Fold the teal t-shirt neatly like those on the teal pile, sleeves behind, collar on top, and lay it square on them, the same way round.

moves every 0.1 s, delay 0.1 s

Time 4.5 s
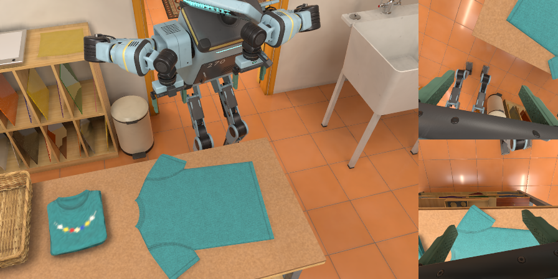C548 R459754522499600499589501545110e390709555 L536736536500600500411500455110e595694585

hold
B501498499
B503494497
B505489494
B508484490
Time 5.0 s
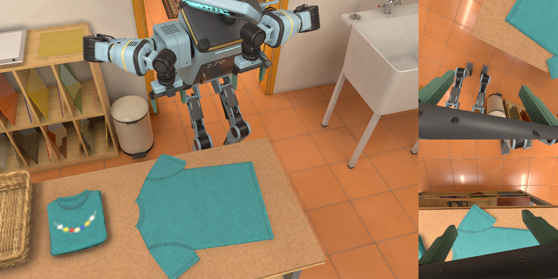C548 R457754521499600499590501544110e388709554 L535736535499600500410499455110e594694584

B511479487
B513474485
B515470483
B516468481
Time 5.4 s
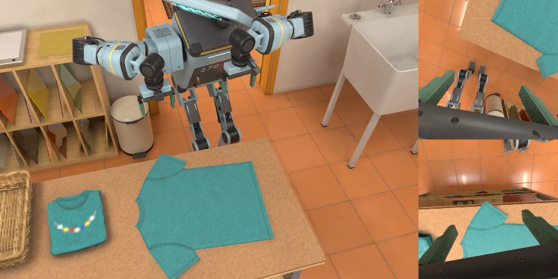C548 R445754514499600499591501541110e379709551 L524736524499600500409499459110e586694572

B517466479
B517465479
B517464479
B517465479
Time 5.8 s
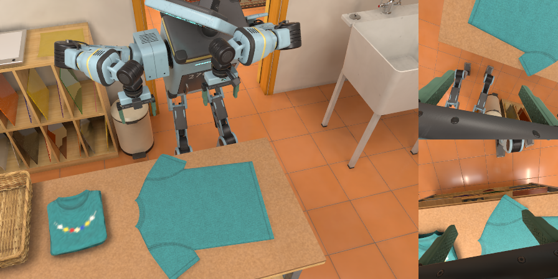C548 R427754505499600500594501535110e364709545 L506736510500600500406500465110e572694554

B516467480
B515469482
B514472484
B512476486
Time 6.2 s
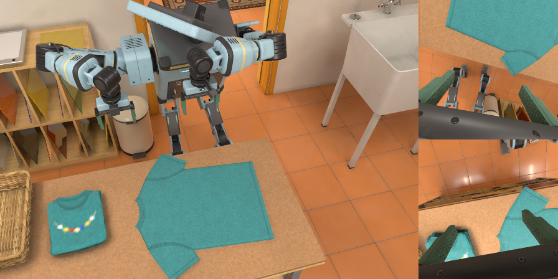C548 R409754497500600500596501529110e348709541 L488736497500600500404500471110e556694537

B510480488
B507485491
B505491494
hold
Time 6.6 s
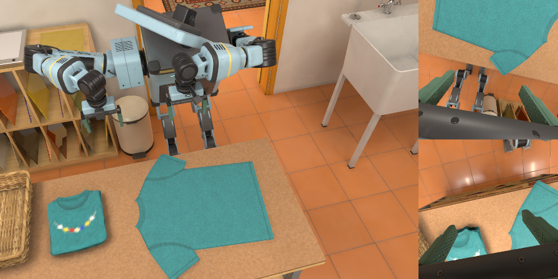C548 R398755493500600500597500526110e338709539 L477737491500600500403500474110e546694527

hold
hold
hold
hold
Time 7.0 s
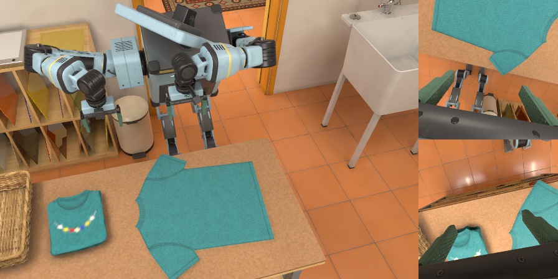C548 R399754493499600500597501526110e337709539 L478736491500600500403500474110e545694526

hold
hold
hold
L510504501499500500497
L520508501497501499492
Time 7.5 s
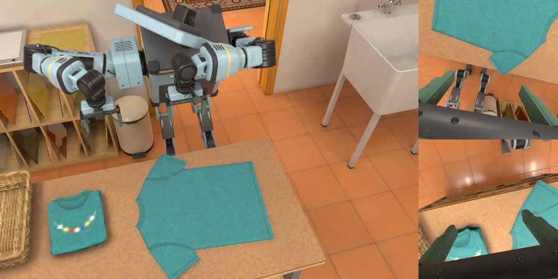C548 R398754493499600500597501526110e337709539 L477736490500600500403500474110e545694526

L527510501496501499500
L529512502496501499495
L531514502495501499500
L532516502495501499493
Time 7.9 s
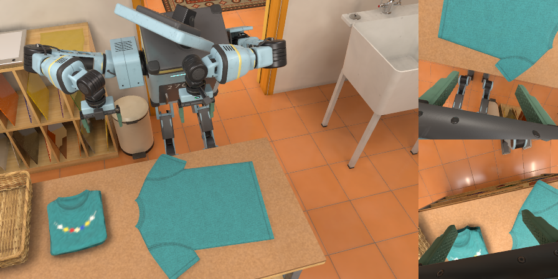C548 R398754493499600500597501526110e337709539 L488741491501600495403500476097e556696528

L533519502495501499500e534506512
L534522502494501499493e533507513
L534524502494501498500e532510513
L533526501494502498493e530512513
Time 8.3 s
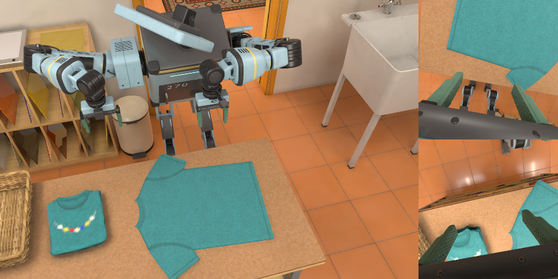C548 R398754493500600500597501526110e337709539 L503749492502599486403499477083e572699533

L532527501493502498500
L530528501493501498493
L528530501494501498500
L525531500493502499493
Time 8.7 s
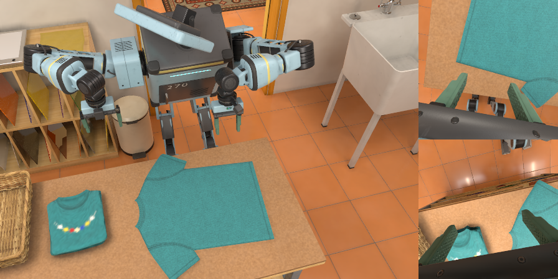C548 R398754493500600500597501526110e337709539 L517761493505597475402500480069e584705539

L521532499493502499500
L519531499494501498495e516515509
L516531499494501498500e512514507
L513531499493501499495e511516506
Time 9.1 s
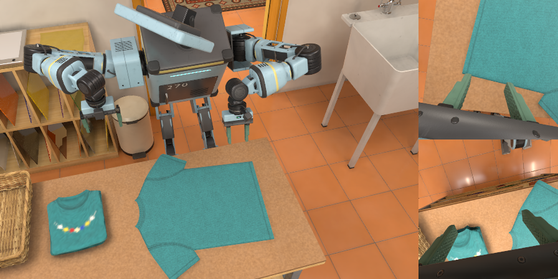C548 R398754493499600500597501526110e337709539 L527775492506594466402500482057e593713544

L511530499494501499500
L510530499494501499496
L508529499495501499500
L506527499495501499497
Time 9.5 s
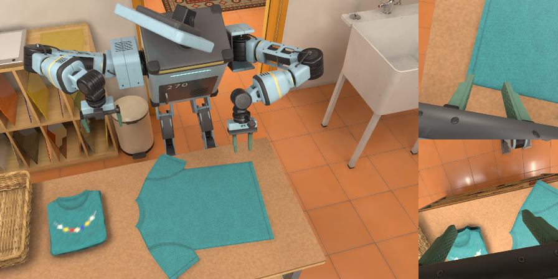C548 R398754493499600500597501526110e337709539 L532789492507590457401500484048e597721546

L504524499496501499500
L503520500497500499500
L502512500498500500500
hold
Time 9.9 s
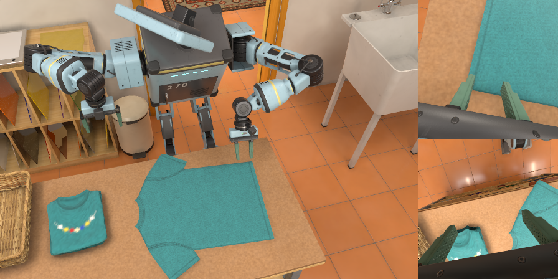C548 R398754493499600500597501526110e337709539 L534800491508587451401500485045e599728545

hold
hold
hold
R500501500500501500500
R499502500500502499500
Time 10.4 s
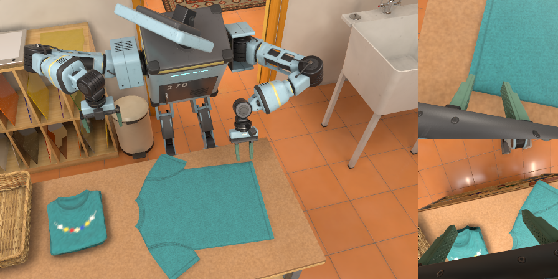C548 R398754493499600500597501526110e337709539 L534801492507587451401500485045e599729546

R498504500500503499500
R497506499500505498500e497508502
R497508499501507498500e496509502
R497510499501508497500e495513502
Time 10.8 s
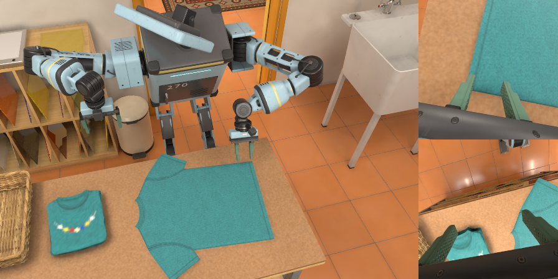C548 R398756493501600500598499521110e336712539 L534801491507587451401500485045e599729546

R498512499501508497500e494516502
R499514500501509496500e495520501
R500515499501510496500
R503516499502510496500
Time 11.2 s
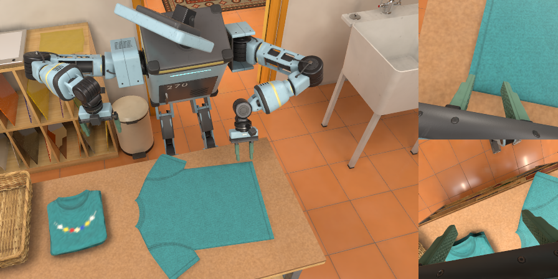C548 R397762492506600501599494508110e334719540 L534801491507587451401500485045e599729546

R506518499503510496500
R509519499503510495500e498526495
R512520499502510495500e500530491
R516521499503509496500e502531488
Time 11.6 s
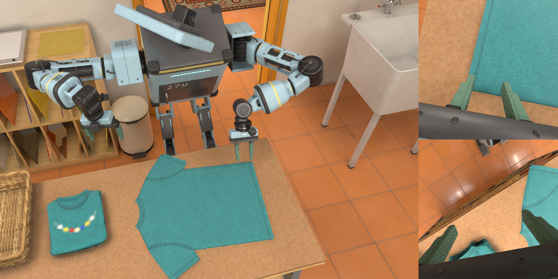C548 R399770492514599503599487491110e333729538 L535801491507587451401500485045e599729546

R519521499504508496500e505528485
R523520499503508497500e508526483
R527518500503507497500e510525480 L500501500
R530517501503506498500e513522477
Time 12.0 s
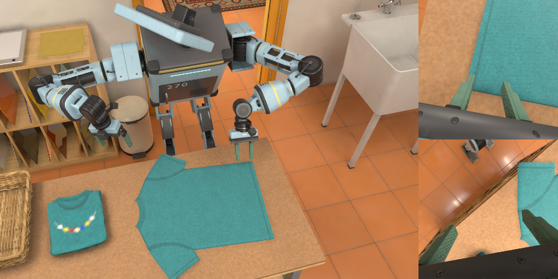C548 R407779491520598506596482478110e335742532 L534801492507587451401500485045e599729546

R532515501503504499500e516520474
R534513502502503499500e518516474
R534513504501503500500e521513473
R534511505500502501500e522509472
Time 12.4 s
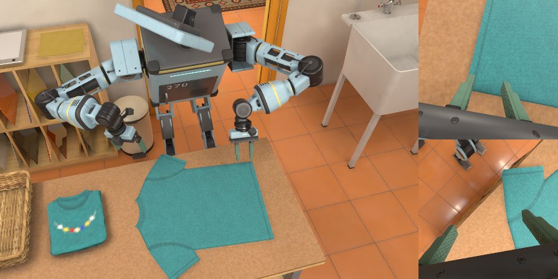C548 R422786492522597508593481470110e342751521 L534801491507587451401500485045e599729546

R533509505500502502500e524505471
R531508505499501503500e525501472
R529507506497501504500e526497473
R527506507496501505500e527493473
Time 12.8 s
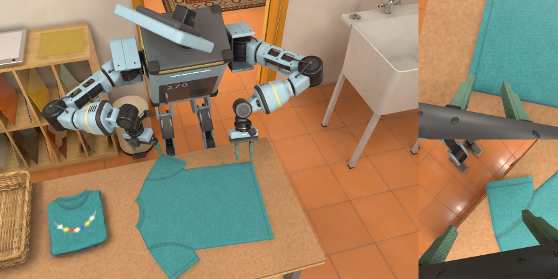C548 R436790494519598507593484467110e353754508 L534801491507587451401500485045e599729546

R524506507496500505500e527490475
R520506505496500506500e527487477
R516505504495500506500e525485480
R513504504494500506500e524483482
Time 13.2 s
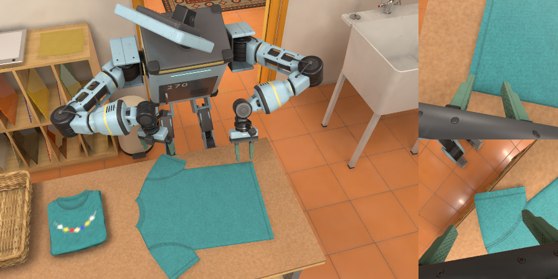C548 R447793497510599501594490467110e365750496 L534801491507587451401500485045e599729546

R511504503493501506500e523483484
R508504501493501505500e521484488
R505504500493500505500e519483490
R503503500494501505500e517482491
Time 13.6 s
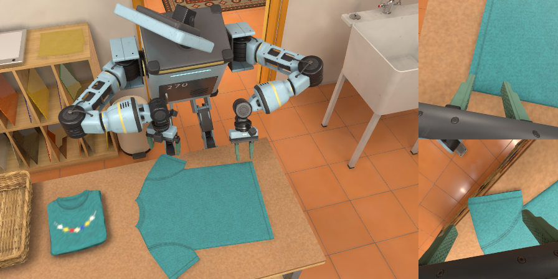C548 R452795498501600490594495467110e376742490 L535801491507587451401500485045e599729546

R502502499494501504500e515483493
R501502499494500504500
R501501498495500503500e512489496
R500501498496501502500
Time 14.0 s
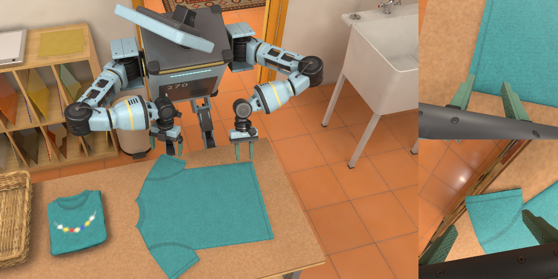C548 R453796497494598481594499466110e383736486 L534801491507587451401500485045e599729546

R500501498497501502500e508491498
hold
R500499499499500501500
hold
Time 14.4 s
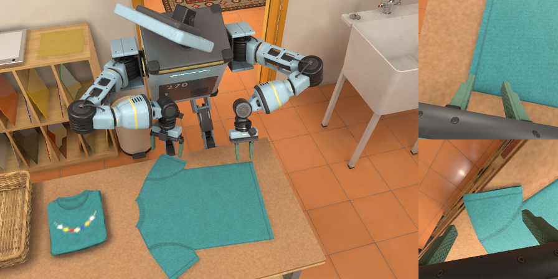C548 R453797496492597476594500466110e386732485 L534801491507587451401500485045e599729546

hold
R499504500500500500489 L500502500
R499507499500500500472 L501504500
R499510499 L501507500
